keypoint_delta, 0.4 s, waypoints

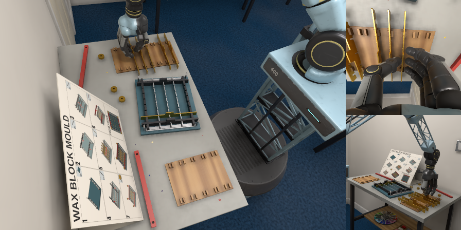R -92 751 774, -5 100 -1, -95 -5 -31, 7, tips 0 -16 176, 30 14 178, 0 14 178, -30 13 178. Camera 1610, 10 86 51, 99 -11 0

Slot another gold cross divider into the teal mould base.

R500511501504501501495501499t500500500i500500500m500500500r500500500
